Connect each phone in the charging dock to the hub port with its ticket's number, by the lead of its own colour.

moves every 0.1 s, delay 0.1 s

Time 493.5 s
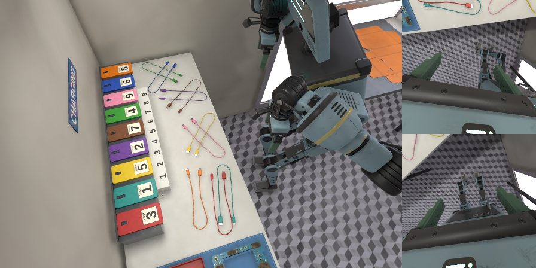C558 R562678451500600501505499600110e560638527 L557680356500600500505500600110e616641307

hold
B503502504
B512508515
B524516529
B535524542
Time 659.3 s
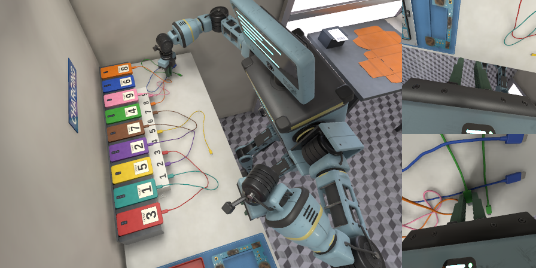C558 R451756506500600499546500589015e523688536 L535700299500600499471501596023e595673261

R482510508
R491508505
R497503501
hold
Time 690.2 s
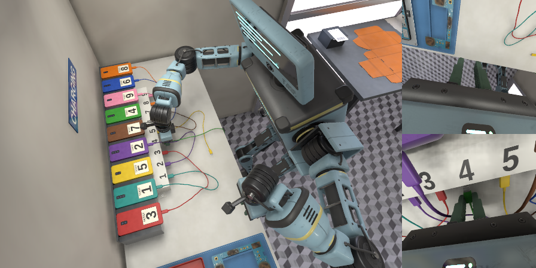C558 R459752390500600500471500596015e482692464 L535700299500600499471500596023e595674261

hold
hold
hold
hold
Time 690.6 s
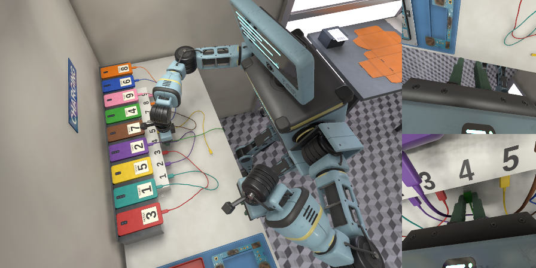C558 R459752390500600500471500596015e482692464 L535700299500600499471500596023e595674261

hold
hold
hold
hold
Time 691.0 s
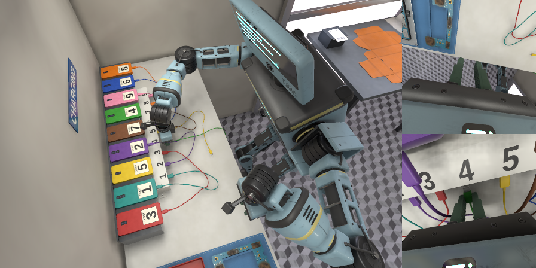C558 R459752390500600500471500596015e482692464 L535700299500600499471500596023e595674261

hold
hold
hold
hold
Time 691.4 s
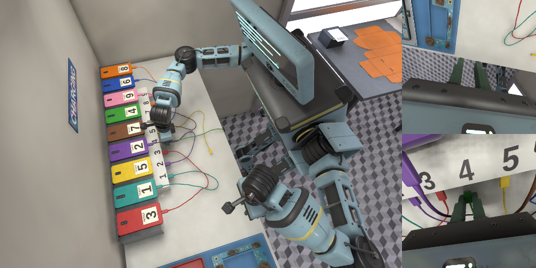C558 R459752390500600500471500596015e482692464 L535700299500600499471500596023e595674261

hold
hold
hold
hold
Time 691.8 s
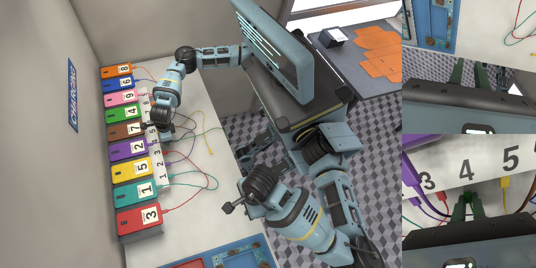C558 R459752390500600500471500596015e482692464 L535700299500600499471500596023e595674261

hold
hold
hold
hold
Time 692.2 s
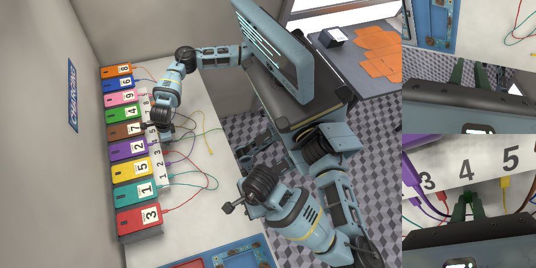C558 R459752390500600500471500596015e482692464 L535700299500600499471500596023e595674261

hold
hold
hold
hold
